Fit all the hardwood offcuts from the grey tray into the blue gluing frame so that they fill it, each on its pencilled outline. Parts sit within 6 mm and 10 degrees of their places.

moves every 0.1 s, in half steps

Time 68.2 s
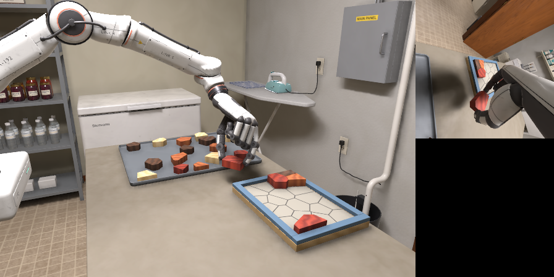C519 R518589466482594470587502452037t521527676i521607678m509563592r486560582l469558575e412490451

R561498466501460497500
R564498467503460496500
R564498467503460496500
R564496467503460496500
R564498467503460496500
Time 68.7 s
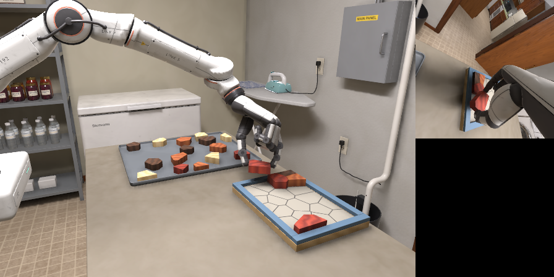C519 R537589457495593465600502491037t521527676i521607678m509563592r486560582l469558575e416490443

R564500467503460496500
R566502466503460496500
R566504466503460496500
R565506469503462496500
R559508470503466496500
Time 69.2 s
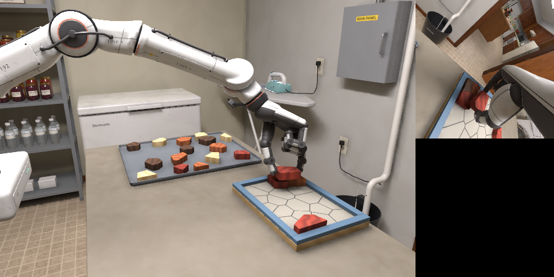C519 R556590448507593465596502527037t521527676i521607678m509563592r486560582l469558575e423497434

R550506475503472496500
R536504482503480496500
R521504488504486498500
R511502494
R503500496503498496500
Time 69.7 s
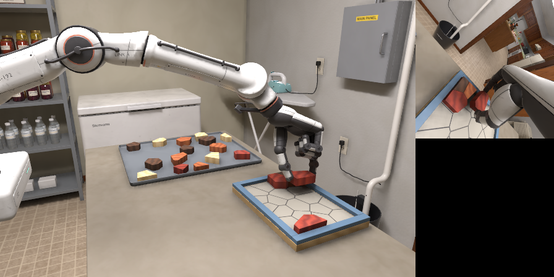C519 R563592445512594468592501540037t521527676i521607678m509563592r486560582l469558575e427505430

hold
hold
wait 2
R498498501
R496498502
hold
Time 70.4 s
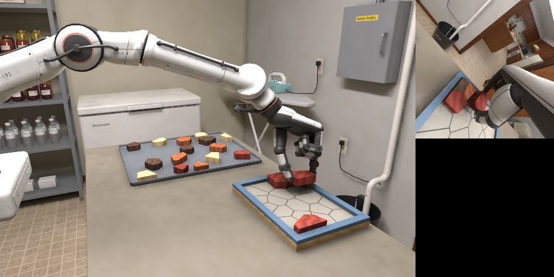C519 R563592445514594468592500540037t521527676i521607678m509563592r486560582l469558575e427504429

hold
hold
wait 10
R499500498
R499506498498502501500
R499512498
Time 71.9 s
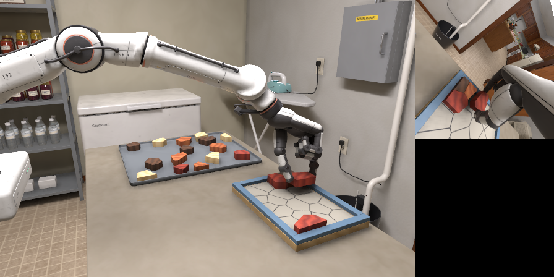C519 R563594445513594468592501539037t521527676i521607678m509563592r486560582l469558575e427505430

R498516501
R498518501
R498518501
R498512501t501506499
R497504504
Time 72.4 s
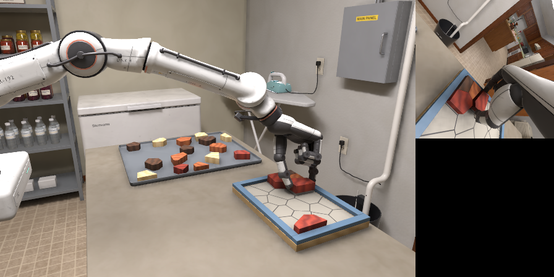C519 R563598445513594467592501539037t521527676i521607678m509563592r486560582l469558575e428507430

R497502504
R497502504
R499502503
hold
hold
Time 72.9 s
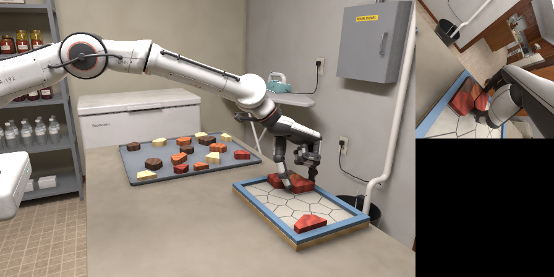C519 R563599446513594467592501539038t521526676i521607678m509563592r486560582l469558575e428508431

R497498499
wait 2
Rt500503500i500497500
Rt500500501i500500501
Rt500499500i500501500
Rt500499500i500502500
Rt500499499
hold
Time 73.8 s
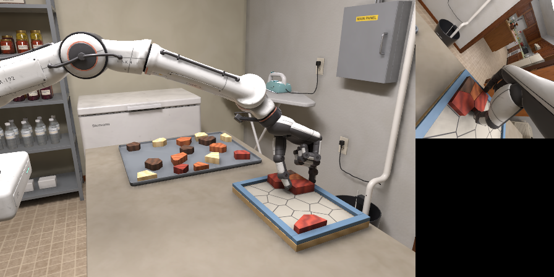C519 R563599446513594467592501539041t521524676i521609678m509563592r486560582l469558575e428508431

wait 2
Ri500501499
hold
Rm500499502r500499502l500499502
Rt500499500m500499507r500500504
Ri500500501m500500509r500500505l500499502
R497494499m500500508r500500505l501497505
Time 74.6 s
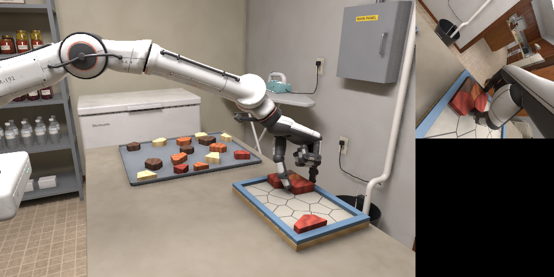C519 R563599446513594467592501539041t522524676i521610677m509562597r486560585l469557576e428508431

R497488499m500500506r500500504l501498505
R497480499r500500503l501498504
R497474499m500500502r500500503l501500503
R492472507503496501500t500502500i500497499m500500501r500498504l501501503
R480476518503492501500t500506500i500493499m500500498r500498500l500501500
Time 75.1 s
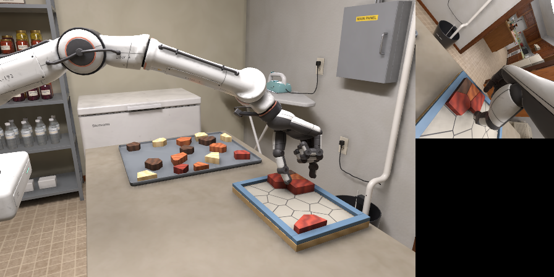C519 R563594447513594468592501540041t521524676i521609678m509562605r486559592l470555583e427505430

R465482531504488503500t500501501i500498500m500500501r500498502l500500501
R453486547506482503500t500504500i500496500m500500499r500499499l500500499
R442490557509476504500t500499500i500501500m500500502r500500502l501500501
R433492565511472508500i500501500
R429494569509470509500
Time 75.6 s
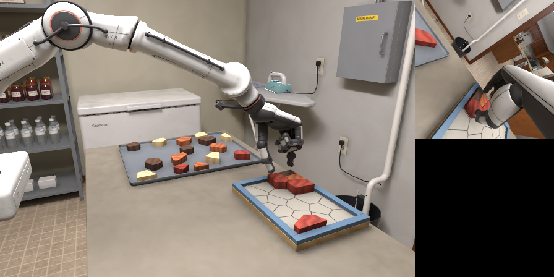C519 R550591461516596476582501557036t521527676i521606678m509562605r486557594l470555584e420491431

R429496571510472510500l500500501
R429498574510472510500
R428498572510470510500
R428500572511470512500
R429498574511470512500
